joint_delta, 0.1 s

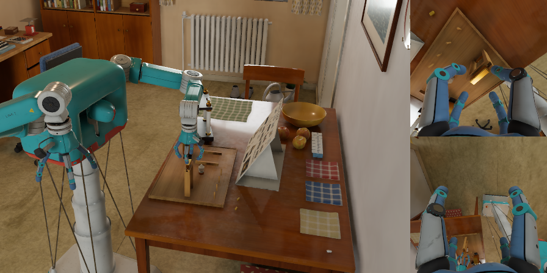R joints 87 101 -59 99 112 -111 -115, 360 -483 1209, -1 0 -100, -76 65 1, 126, tips 0 -73 123, 72 0 123, 0 72 123, -72 0 123. L joints 72 39 -66 99 -100 93 -5, 443 122 939, -1 0 -100, 21 -98 0, 62, tips 0 38 123, 38 0 123, 0 -37 123, -37 0 123. Torso joints 475. Base. Camera 1064 -1227 1847, -33 81 -48, 92 39 2

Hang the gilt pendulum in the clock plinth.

L481491485492478480499501t500500500i500500500m500500500r500500500 B500500500
